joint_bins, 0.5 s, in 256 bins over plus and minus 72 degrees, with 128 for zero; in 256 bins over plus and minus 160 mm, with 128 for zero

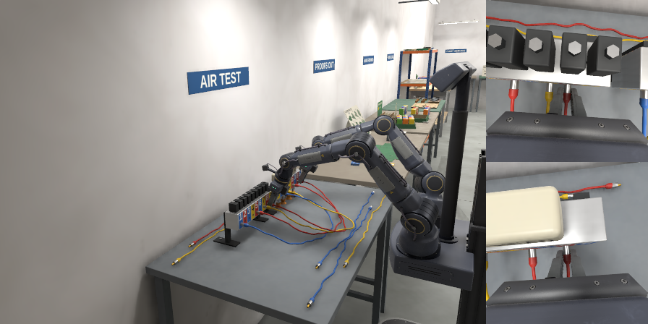R joints -22 44 -12 69 -21 49 22, 660 -118 107, 41 0 -91, -1 -100 0, 13. L joints -8 39 -9 69 -18 49 7, 662 231 108, 40 0 -92, 0 -100 0, 13. Torso joints 479. Base. Camera -43 1629 746, 50 -82 -27, -86 -51 -4

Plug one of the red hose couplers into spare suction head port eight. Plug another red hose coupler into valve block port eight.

128 128 128 128 128 128 128 57 128 128 128 128 128 128 128 57 128 127 128 128
